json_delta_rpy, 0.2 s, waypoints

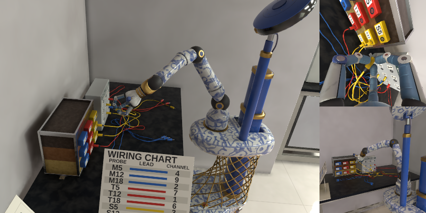R 688 131 214, 77 -3 -64, 29 -88 38, 12, tips 0 -14 132, 12 7 132, -11 9 131. Base. Camera 710 1411 990, -17 -85 -50, -99 15 7

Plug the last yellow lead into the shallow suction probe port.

{"arm": {"position": {"x": 38.5, "y": 13.9, "z": -4.8}, "rotation": {"roll": -0.2, "pitch": 3.0, "yaw": -7.5}, "grip": 0.00, "thumb": {"thumb_x": 0.0, "thumb_y": 2.3, "thumb_z": -1.0}, "index": {"index_x": -1.0, "index_y": 0.0, "index_z": -1.0}, "middle": {"middle_x": 2.0, "middle_y": -5.0, "middle_z": -3.0}}, "base": {"forward": 0.1, "left": 0.1, "turn_left": 0.0}}
